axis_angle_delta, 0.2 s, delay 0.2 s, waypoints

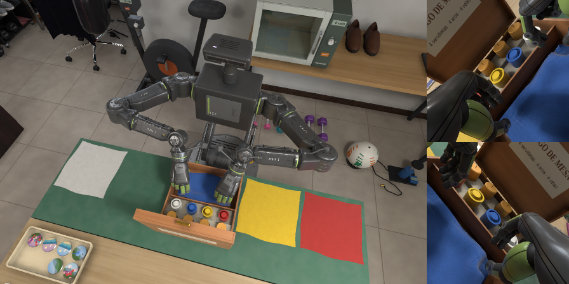R 467 -59 838, 14 0 -99, 91 40 13, 26, tips 15 26 125, 23 67 126, 7 67 125, -10 40 66, -22 39 59. L 450 103 840, 5 -1 -100, -95 30 -5, 27, tips 15 -26 124, 21 -67 126, 4 -68 125, -12 -68 122, -28 -70 109. Base. Camera 844 170 1864, -52 -15 -84, -29 96 1

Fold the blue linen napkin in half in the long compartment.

right position: -0.7 0.0 1.7; rotation: -0.02 1.00 0.01 4.3; gripper: 2.7; thumb: 0.0 0.0 0.0; index: 0.1 0.1 0.0; middle: -0.1 0.0 0.0; ring: 0.0 0.0 0.0; little: 0.0 0.0 -0.1
left position: -0.4 0.1 1.7; rotation: 0.69 0.69 0.20 0.4; gripper: 2.6; thumb: 0.0 0.1 0.0; index: 0.0 -0.1 0.0; middle: 0.0 -0.1 0.0; ring: 0.0 0.0 0.0; little: 0.0 0.0 0.0
base: 0.0 0.0 0.0
